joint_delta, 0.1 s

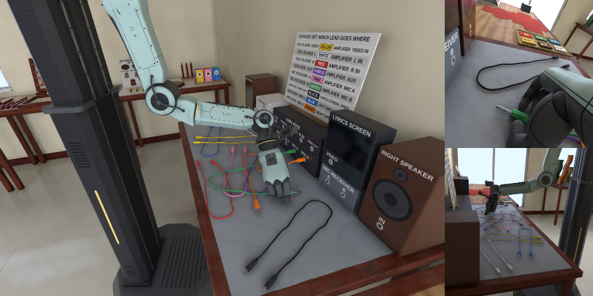R joints 0 3 75 -41 -72 114, 538 -135 797, 30 -4 -95, -13 -99 0, 11, tips 22 35 128, 23 78 130, 7 53 90, -14 48 80. Torso joints 803. Base. Camera 366 -714 1310, -5 87 -49, 100 3 -6

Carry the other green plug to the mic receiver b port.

R500500495499502503496t500503500i500495500m500500500r500500500 B500500500
